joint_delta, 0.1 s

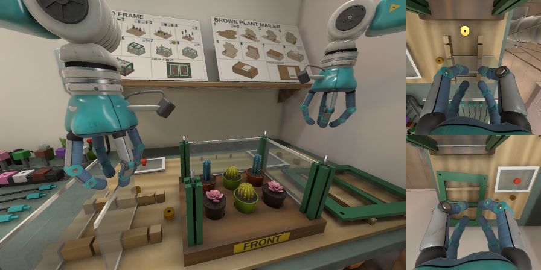R joints 75 85 -68 104 -80 88 -97, 436 -406 1040, 0 1 -100, 68 -73 -1, 29, tips 0 -21 123, 21 0 123, 0 21 123, -21 0 123. L joints 93 39 -83 108 -85 79 -49, 387 73 983, 0 0 -100, -72 -69 0, 28, tips 0 21 123, 21 0 123, 0 -21 123, -21 0 123. Torso joints 470. Base. Camera 167 -21 1110, 93 -22 -29, -23 -97 0

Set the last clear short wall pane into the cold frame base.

R496504500477494503472500t500500500i500500500m500501500r500500500 L499501500502499499503501t500500500i501500500m500499500r500500500 B500500500
